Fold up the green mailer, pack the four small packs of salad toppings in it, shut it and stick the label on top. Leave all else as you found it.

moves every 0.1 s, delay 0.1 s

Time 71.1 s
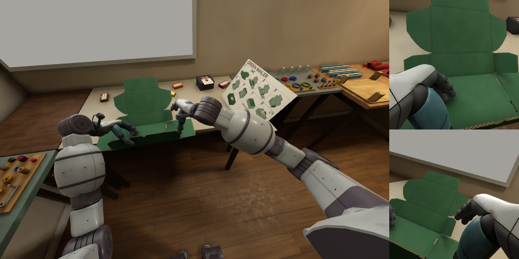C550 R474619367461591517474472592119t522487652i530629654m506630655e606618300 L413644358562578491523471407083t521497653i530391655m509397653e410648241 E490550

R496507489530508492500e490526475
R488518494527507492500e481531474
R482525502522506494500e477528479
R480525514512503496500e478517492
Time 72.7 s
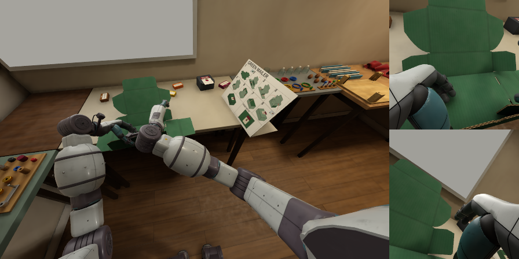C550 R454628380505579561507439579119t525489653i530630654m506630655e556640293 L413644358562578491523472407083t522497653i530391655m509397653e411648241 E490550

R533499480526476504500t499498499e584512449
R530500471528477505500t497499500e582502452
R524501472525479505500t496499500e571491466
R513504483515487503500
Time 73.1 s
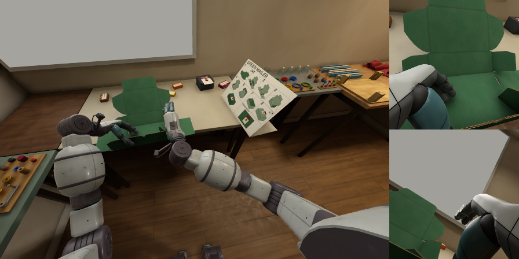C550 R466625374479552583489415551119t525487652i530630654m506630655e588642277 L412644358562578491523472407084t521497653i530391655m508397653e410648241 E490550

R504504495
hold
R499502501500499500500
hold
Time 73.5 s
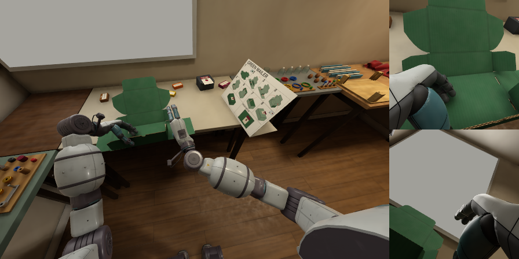C550 R469625370468540586486409538119t522486652i530630654m506630655e598640272 L413644358562578491523472407084t521498653i530391655m508397653e410648241 E490550

hold
hold
hold
R499501502
R499502502
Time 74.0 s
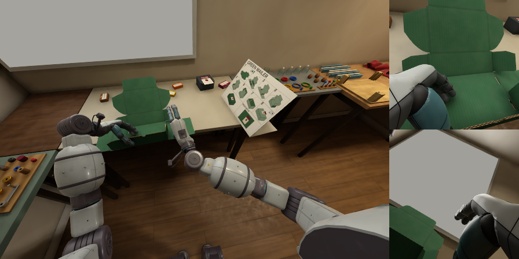C550 R469625370468540586486408538119t522486652i530630654m506630655e599640272 L413644358562578491523472407084t521498653i530391655m508397653e410648241 E490550

R499502502
hold
hold
R508505486509499504500e517491501
R517509470518497508500e531482506
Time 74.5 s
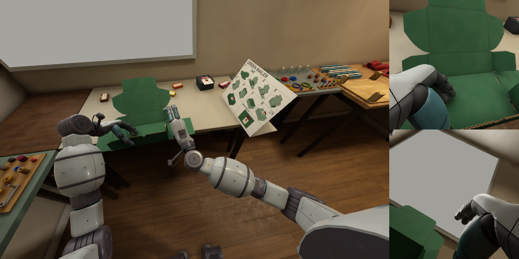C550 R469626370468540586486408538119t522486652i530630654m506630655e598640272 L413644358562578491523472407084t521498653i530391655m508397653e410648241 E490550

R523513461523495510500e532481503
R523515461525494510500e522488498
R518523468520495508500e511496495
R512533482512496505500
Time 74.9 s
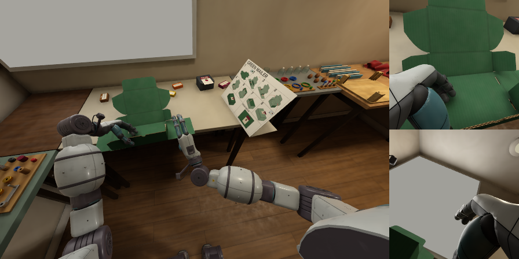C550 R477628355459508591497400508119t522486652i530630654m506630655e610634273 L412644358562578491523472407084t521498653i530391655m508397653e410648241 E490550

R505533501
R500528515
R495518523
R491509526
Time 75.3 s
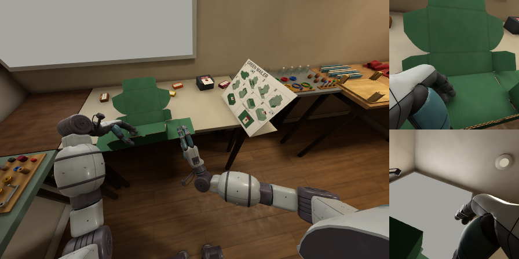C550 R480640353456496590502400497119t522486652i530630654m506630655e608635273 L413644358562578491523472407084t521498653i530391655m508397653e410648241 E490550

R491499527498499499500
R493493526496497498500
R495485522492493497500
R497476517488488495500
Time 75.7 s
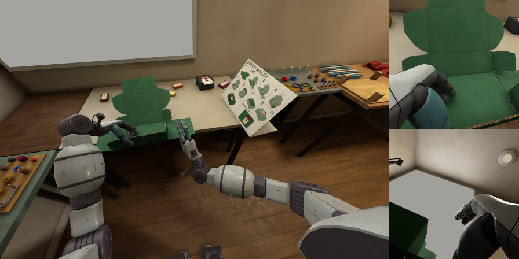C550 R477641364454499589501400499119t522486652i530630654m506630655e604634278 L413644358562578491523472407084t521498653i530391655m508397653e410648241 E490550

R496471513484485494500
R492470511483485494500
R487473510482489495500t499503501e516479514
R484477511482497496500t499504501e502491511
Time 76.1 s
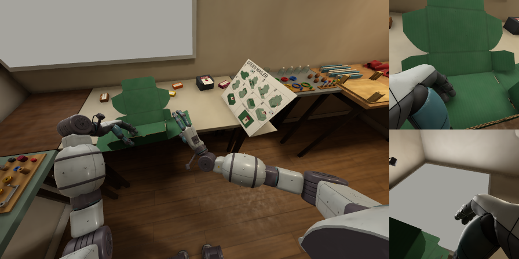C550 R474631369439520577491402519119t522483651i530630654m506630655e614624285 L413644358561579492524472407086t521499653i530391655m508396653e410649241 E490550

R481481510482502497500e491499511
R479486509481505498500t500504501e484501515
R477488509479506499500e479498522
R484494510478510503500t502503501e474508513
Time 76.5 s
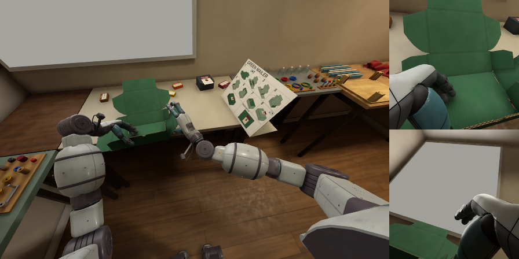C550 R467623373441543568487411544119t520485651i530630654m506630655e612622290 L413644358561578492523472407084t521498653i530391655m508397653e410648241 E490550

R496500512477517508500e470519501
R508506513476523512500e467526493
R514507514477526514500t503502501e464526491
R512507511483521511500t504502501e470520492
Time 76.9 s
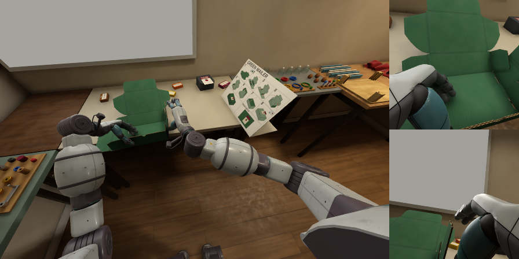C550 R465623377449559562508431572119t519487652i530630654m506630655e601627293 L413644358562578492523472407084t521498653i530391655m508397652e410648241 E490550

hold
Rt504500500
R500502501500502500500
R500502502
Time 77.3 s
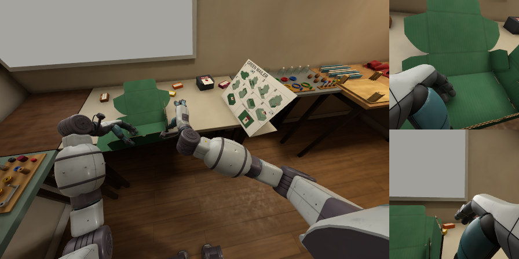C550 R468624380454563562527444578119t521488652i530630654m506630655e594632291 L413644358562578491523472407084t521498653i530391655m508397652e410648241 E490550

Rt503499500
hold
Rt503499499
hold
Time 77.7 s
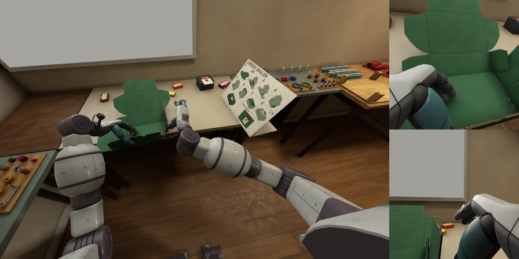C550 R469624380454563562528444578119t522488652i530630654m506630655e593632291 L413644358562578491523472407084t521498653i530391655m508397652e410648241 E490550

Rt503500499
Rt505501501
Rt505504502
Rt505505502
